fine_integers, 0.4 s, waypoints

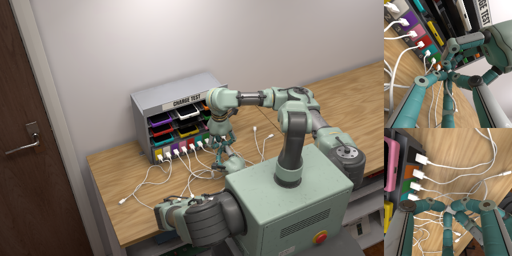R 528 -75 107, 7 -5 -100, -99 14 -7, 14, tips 0 -15 131, 14 7 133, -13 7 133. L 497 -73 107, 99 -11 -4, 4 1 100, 1, tips 0 8 146, 8 -6 147, -6 -4 146. Base. Camera -544 495 1253, 69 -30 -66, -42 -91 -3
52794,-7527,10656,-20425,23624,-1269,1399,0,-1528,13139,1361,685,13295,-1282,671,13268,49694,-7302,10662,12783,11609,10990,66,0,802,14592,766,-572,14657,-624,-400,14596,0,0,0

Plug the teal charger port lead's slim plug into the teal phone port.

52782,-7507,10647,-20467,23616,-1279,0,0,-1340,13135,661,485,12895,-703,421,12873,49691,-7302,10673,12777,11599,10988,10,0,1506,14493,965,-575,14359,-1024,-600,14396,6,-3,-2
